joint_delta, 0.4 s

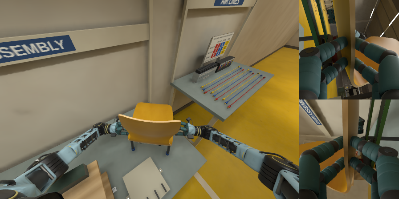R joints 41 41 -77 61 -6 71 -131, 470 -102 949, 5 100 5, 4 5 -100, 0, tips 19 -9 130, 19 7 130, -19 7 130, -19 -9 130. L joints 22 34 -40 55 -31 87 -124, 445 145 946, 2 -99 17, -8 16 98, 1, tips 18 9 129, 19 -9 131, -19 -8 131, -19 9 130. Torso joints 798. Base. Camera 138 7 1502, 71 6 -70, 8 -100 0

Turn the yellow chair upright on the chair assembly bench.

R498482502470500516491500t500526483i500465474m500464472r500537471 L517478495451497528484499t500475483i500534478m500536474r500460464
